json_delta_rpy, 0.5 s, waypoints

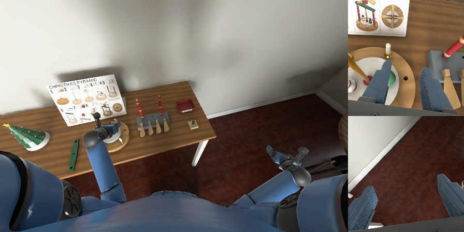R 392 -567 113, 68 -35 -64, -45 -89 0, 94. L 498 381 162, 75 7 -66, 13 -99 3, 45. Base. Head 3 54. Camera 101 3 826, 58 3 -81, 5 -100 0

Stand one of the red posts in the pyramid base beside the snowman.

{"right": {"position": {"x": 0.7, "y": 0.3, "z": -0.1}, "rotation": {"roll": 0.0, "pitch": 0.1, "yaw": 0.0}}, "left": {"position": {"x": 111.4, "y": -110.9, "z": 39.9}, "rotation": {"roll": 2.1, "pitch": -1.1, "yaw": -22.3}, "grip": 0.51}, "base": {"forward": 0.1, "left": 0.0, "turn_left": 0.0}}
